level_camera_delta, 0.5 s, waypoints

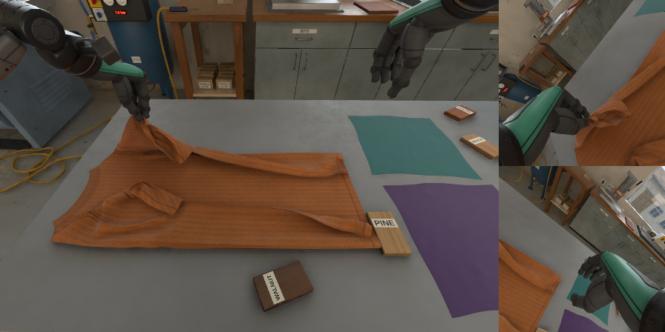R 238 177 378, 0 100 -1, 0 1 100, 40, tips 15 19 124, 21 74 125, 4 74 125, -13 75 122, -28 76 109. L -242 278 439, 0 100 0, -37 0 -93, 0, tips 15 -38 125, 22 -51 126, 4 -49 126, -13 -47 122, -28 -49 109. Base. Head 0 35. Camera 1246, 0 71 70, 100 0 0

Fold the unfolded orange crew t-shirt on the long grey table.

R500500499501500500499t500499501i500500500m500500500r500500500l500500501 L499531443499500500501t502478491i498512495m501507496r500499500l500499500 B500500500 E500499
